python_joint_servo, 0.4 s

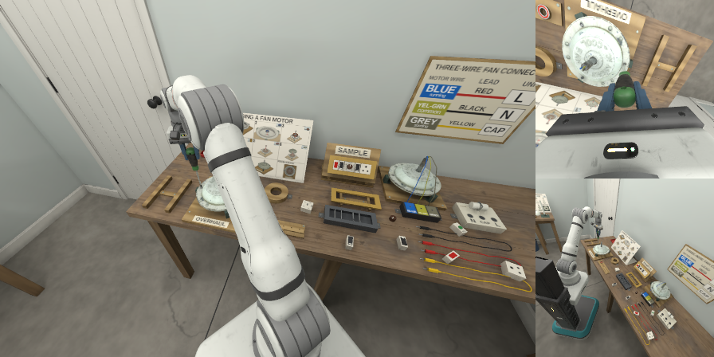R joints 3 38 72 0 70 -156, 696 -31 221, 1 0 -100, 46 89 1, 31. Torso joints 466. Base. Head -35 43. Camera -9 103 706, 60 -42 -68, -57 -82 0
arm.servo_j([0.050, 0.655, 1.259, 0.002, 1.217, -2.717])
arm.gripper.move(0.031)
torso.move(0.466)
base.move(0.000, 0.000, 0.000)
head.move(-0.607, 0.744)

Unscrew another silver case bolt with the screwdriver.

arm.servo_j([0.050, 0.656, 1.262, 0.004, 1.214, -2.943])
arm.gripper.move(0.022)
